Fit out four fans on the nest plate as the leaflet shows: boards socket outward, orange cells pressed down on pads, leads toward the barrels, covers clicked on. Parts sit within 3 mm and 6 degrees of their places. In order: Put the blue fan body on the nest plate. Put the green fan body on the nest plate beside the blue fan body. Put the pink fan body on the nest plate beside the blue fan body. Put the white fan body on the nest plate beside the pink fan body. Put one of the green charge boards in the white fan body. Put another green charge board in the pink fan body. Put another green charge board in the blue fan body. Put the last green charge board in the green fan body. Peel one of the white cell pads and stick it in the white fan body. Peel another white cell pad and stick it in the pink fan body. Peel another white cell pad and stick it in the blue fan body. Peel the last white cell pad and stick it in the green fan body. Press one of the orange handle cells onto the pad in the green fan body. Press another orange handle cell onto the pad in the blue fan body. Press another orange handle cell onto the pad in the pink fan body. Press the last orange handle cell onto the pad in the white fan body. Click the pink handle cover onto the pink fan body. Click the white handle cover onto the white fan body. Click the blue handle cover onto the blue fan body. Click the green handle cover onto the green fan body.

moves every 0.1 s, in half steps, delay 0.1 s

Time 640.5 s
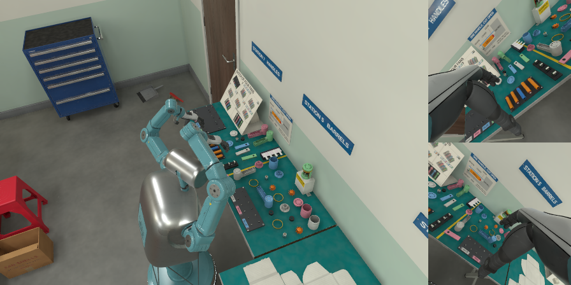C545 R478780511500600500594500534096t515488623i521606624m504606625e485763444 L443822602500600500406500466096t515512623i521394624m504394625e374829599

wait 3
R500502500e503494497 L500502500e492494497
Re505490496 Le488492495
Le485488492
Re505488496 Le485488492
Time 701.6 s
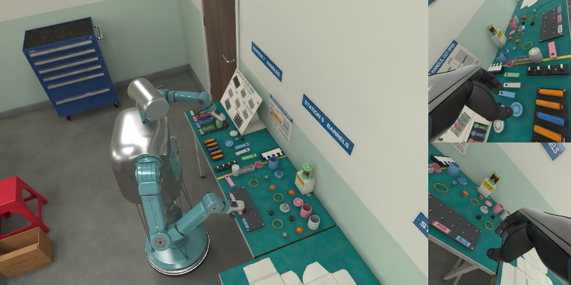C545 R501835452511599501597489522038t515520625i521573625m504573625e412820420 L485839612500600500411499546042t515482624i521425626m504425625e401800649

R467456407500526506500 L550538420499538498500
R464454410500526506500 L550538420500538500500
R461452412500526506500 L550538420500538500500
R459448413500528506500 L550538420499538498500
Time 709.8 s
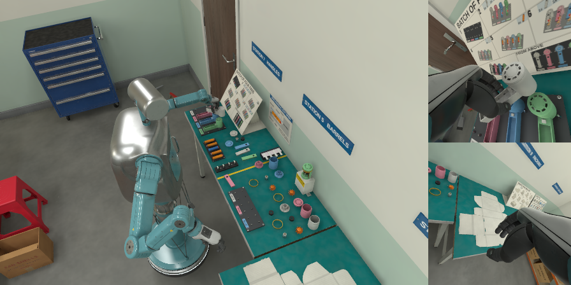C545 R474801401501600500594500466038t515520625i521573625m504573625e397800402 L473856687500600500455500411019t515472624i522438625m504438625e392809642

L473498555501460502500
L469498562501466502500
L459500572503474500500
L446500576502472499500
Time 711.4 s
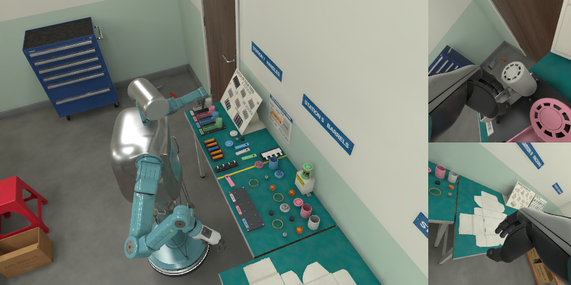C545 R474801401501600500594500466038t515520625i521573625m504573625e397800402 L448871717500600500534500406019t515472624i522438625m504438625e406809641

L500502500502500499500
L500506500502502496500
L500510500
L500512500
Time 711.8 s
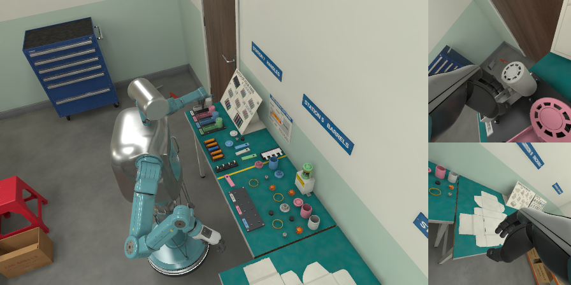C545 R474801401501600500594500466038t515520625i521573625m504573625e397800402 L448872717502600501533500406019t515472624i522438625m504438625e405809641

L500512500
L500510500
L500508500
L500510500
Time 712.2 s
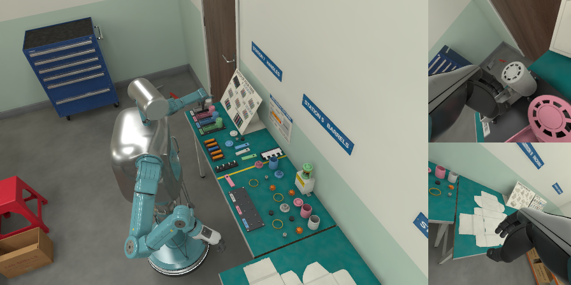C545 R474801401501600500594500466038t515520625i521573625m504573625e397800402 L448874717502600500533500406019t515472624i522438625m504438625e406809641

L500510500
L500508500
L500506500
hold
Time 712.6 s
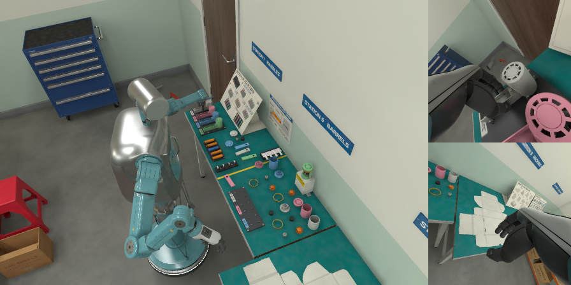C545 R474801401501600500594500466038t515520625i521573625m504573625e397800402 L448876717502600501533500406019t515472624i522438625m504438625e407809640

hold
Lt502482495i498512496m501506498
Lt501493498i499505498m500502499
Lt500501500i501500500m500499500
Lt500501500i501499500
Lt500501500i501498500m500498500
Lt500502500i500498500m500498500
Lt500504500i500495500m500495500
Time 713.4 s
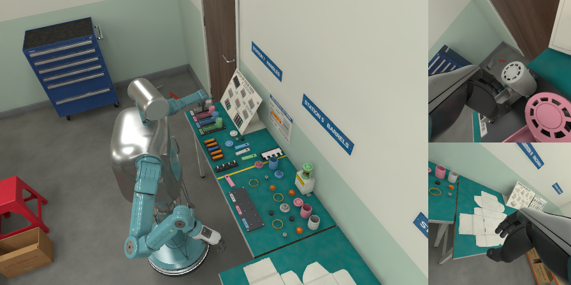C545 R474801401501600500594500466038t515520625i521573625m504573625e397800402 L448876717502600501533500406024t515475624i522436625m504436625e407810640

Lt500507500i500491500m500492500
Lt500504500i499492500
Lm500495500
hold
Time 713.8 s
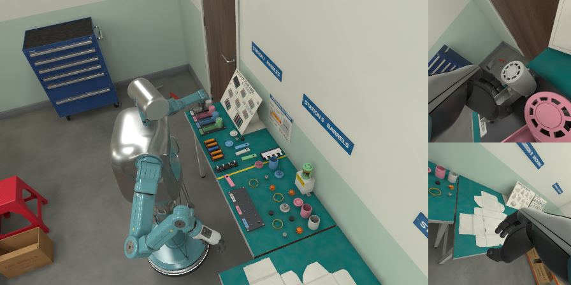C545 R474801401501600500594500466038t515520625i521573625m504573625e397800402 L448876717502600500533500406037t515480624i521428625m504428625e407810640

L500490500
L500478497t500497500i500501500m500501500
L504468483500504500500t500494500i500506500m500507500
L507462462500510500500i500505500m500504500
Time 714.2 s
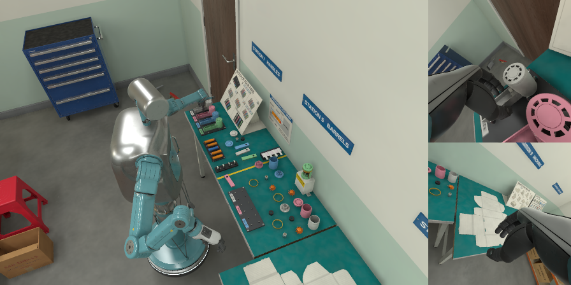C545 R474801401501600500594500466038t515520625i521573625m504573625e397800402 L448874717502600501533500406038t515480624i521427625m504427625e406810641

L511470443500520500500t501487497i500508498m500503499e440514491
L515480426498530501500t500498500i500502500m500502500
L518488411498536501500t500498501i500503501m500504501
L520492398497536500500i500501501m500503501
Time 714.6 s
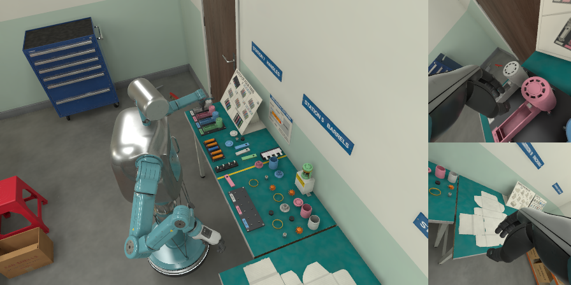C545 R474801401501600500594500466038t515520625i521573625m504573625e397800402 L450867706502600501520500402021t516469623i521434624m504432624e394812639

L522496391497536500500t500499500i500501500m500501500
L524498387498536501500t501483495i500511497m500506498e458512479
L527498387500534500500t500496499i500502500m500501500e466508482
L528498389500534500500t501489497i500507498m500504499
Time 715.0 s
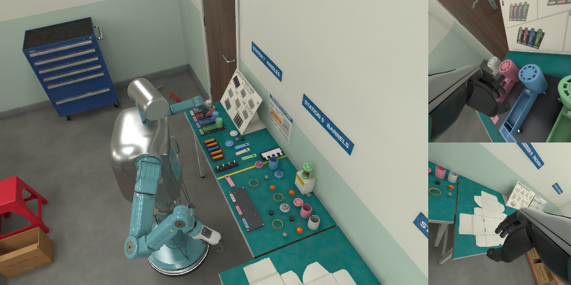C545 R474801401501600500594500466038t515520625i521573625m504573625e397800402 L456866680501600500490500400010t516463622i521440624m504437624e381816632

L529498390498534501500t499508502i500496501m500499501
L531498389498534501500
L535498390497532500500e502510487
L536498392497532500500i500498501e511510491
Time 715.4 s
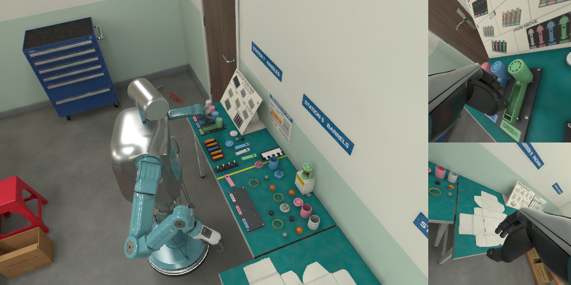C545 R474801401501600500594500466038t515520625i521573625m504573625e397800402 L461865659501600500469501405013t515466623i521439624m504437625e379818629

L540496394500534500500
L543496394500534500500
L547496396498534501500
L549498397498534501500
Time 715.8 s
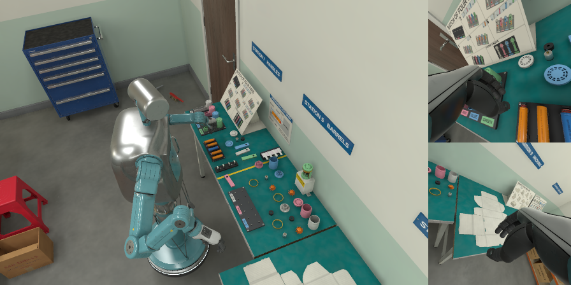C545 R474801401501600500594500466038t515520625i521573625m504573625e397800402 L470865636501600500447501415018t515469624i521437625m504437625e383821626

L550498399500534500500
L553496399499534498500e551516480
L555496402499534498500e558514479
L557496403498532501500e562514470
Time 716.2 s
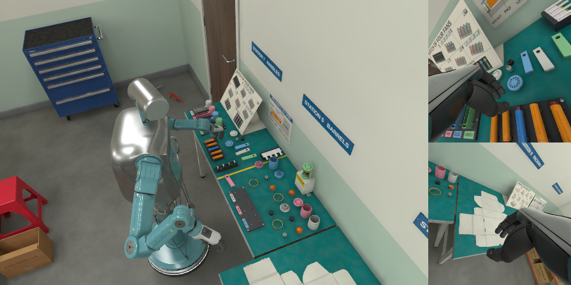C545 R474801401501600500594500466038t515520625i521573625m504573625e397800402 L482864612501600500425500434018t515470624i521437625m504437625e397826620

L558496402498532501500e562512465
L558496402499534498500e564508463
L557498403499534498500
L553496409500532500500
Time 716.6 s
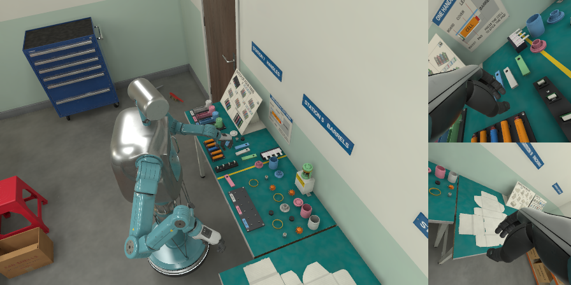C545 R474801401501600500594500466038t515520625i521573625m504573625e397800402 L493863594500600500413500451018t515470624i521437625m504437625e407828615

L542496426500524500500
L529498451499516498500
L514498477499508498500
L505500493
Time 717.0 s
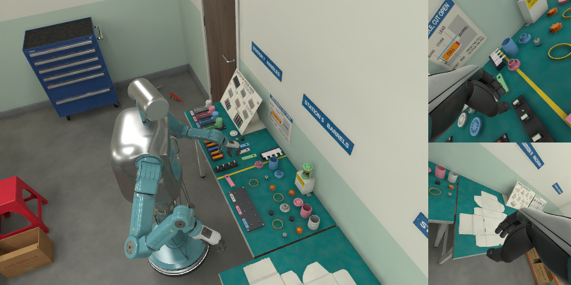C545 R474801401500600500594500466038t515520625i521573625m504573625e397800402 L503863578500600500405500468018t515470624i521437625m504437625e417829607

hold
hold
L497520500
L497540500
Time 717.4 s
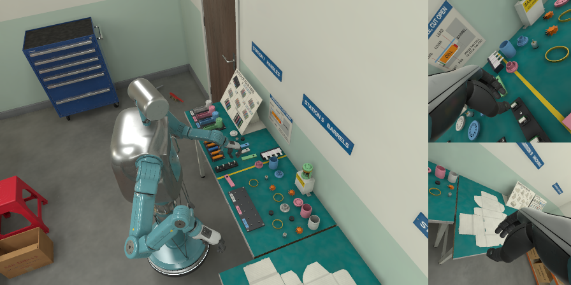C545 R474801401501600500594500466038t515520625i521573625m504573625e397800402 L503864577500600500405500469018t515470624i521437625m504437625e417829607

L497546500
L497538500
L498532501
L500526500
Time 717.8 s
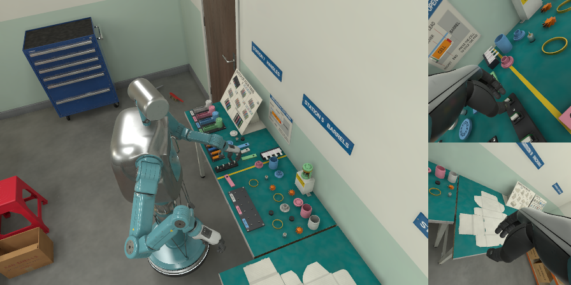C545 R474801401501600500594500466038t515520625i521573625m504573625e397800402 L503873577500600500405500469018t515470624i521437625m504437625e415830606

L500514500
hold
L500500500
Lt500498500i500503500m500503500
Lt500496500i500505500m500505500
